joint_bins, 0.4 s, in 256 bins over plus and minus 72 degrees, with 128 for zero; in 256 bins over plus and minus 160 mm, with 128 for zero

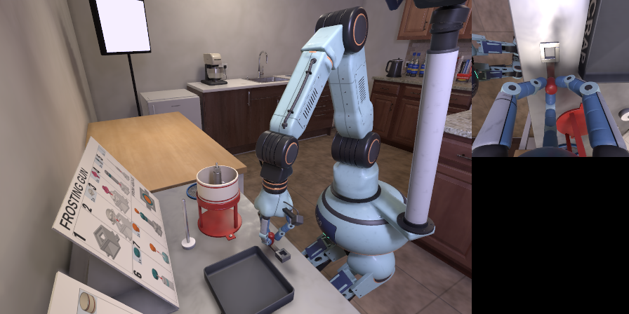R joints -31 8 122 -9 41 51, 312 192 31, 1 -1 -100, 97 -23 1, 17, tips 0 -16 146, 16 9 146, -14 8 146. Torso joints 190. Base. Camera 492 681 498, -16 -89 -42, -98 18 -2

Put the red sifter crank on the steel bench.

128 128 128 128 128 128 78 128 117 128 135 133 128 119 133 128 128 128 128 128
